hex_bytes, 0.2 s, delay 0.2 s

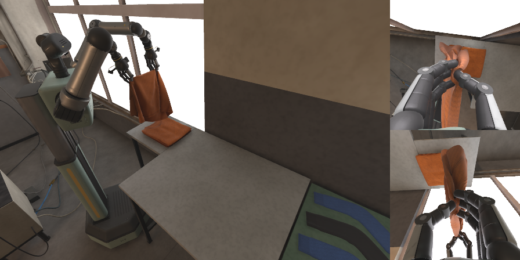R -447 436 1191, 20 94 27, -79 0 61, 2, tips 0 -7 142, 23 7 144, 0 13 146, -23 7 145. L -310 434 1366, 11 98 14, 79 0 -61, 1, tips 0 6 143, 23 -3 145, 0 -13 147, -23 -4 144. Base. Camera 924, -2 59 81, 100 4 0

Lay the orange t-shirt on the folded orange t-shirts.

8078097F9800800800FFF8008008008008008008008008008008008007F87F77F9800800800FFF800800800800800800800800800800800800848813801
